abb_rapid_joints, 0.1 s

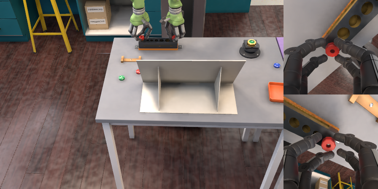R joints -9 -34 67 85 104 165 163, 393 -153 930, 0 -1 -100, 65 -76 1, 21, tips 18 -24 146, 18 13 144, -18 20 146, -18 -1 138. L joints -31 -42 89 63 126 140 -156, 367 23 931, 0 0 -100, -69 -72 0, 14, tips 20 13 144, 18 -17 146, -18 -14 144, -18 16 146. Torso joints 744. Base. Camera 1776 246 1961, -67 -20 -71, -23 97 -6
T_ROB_R: MoveAbsJ [-8.7,-33.8,66.9,85.1,104.3,164.7,162.9], vmax, fine, tool0;
T_ROB_R: g_MoveTo 20.9;
T_ROB_R: Set_thumb [18.5,-23.6,145.7];
T_ROB_R: Set_index [18.4,13.3,143.5];
T_ROB_R: Set_middle [-18.4,19.7,146.2];
T_ROB_R: Set_ring [-18.4,-0.6,138.4];
T_ROB_L: MoveAbsJ [-31.4,-42.3,88.9,62.7,125.7,140.4,-156.4], vmax, fine, tool0;
T_ROB_L: g_MoveTo 13.9;
T_ROB_L: Set_thumb [19.8,12.8,144.0];
T_ROB_L: Set_index [18.4,-17.1,145.7];
T_ROB_L: Set_middle [-18.4,-13.6,144.3];
T_ROB_L: Set_ring [-18.4,16.4,145.9];
Set_torso [744.2];
Set_base [0.0,0.0,0.0];

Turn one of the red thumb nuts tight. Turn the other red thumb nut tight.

T_ROB_R: MoveAbsJ [-9.0,-35.9,72.1,82.0,104.3,165.1,163.0], vmax, fine, tool0;
T_ROB_R: g_MoveTo 48.7;
T_ROB_R: Set_thumb [18.5,-30.6,146.7];
T_ROB_R: Set_index [18.4,33.3,146.5];
T_ROB_R: Set_middle [-18.4,27.8,146.9];
T_ROB_R: Set_ring [-18.4,-39.6,147.3];
T_ROB_L: MoveAbsJ [-31.3,-41.5,88.5,64.1,122.7,144.5,-158.6], vmax, fine, tool0;
T_ROB_L: g_MoveTo 42.1;
T_ROB_L: Set_thumb [17.8,31.8,147.0];
T_ROB_L: Set_index [18.4,-27.4,146.4];
T_ROB_L: Set_middle [-18.4,-28.5,147.1];
T_ROB_L: Set_ring [-18.4,29.4,145.9];
Set_torso [746.8];
Set_base [0.0,-0.1,0.0];
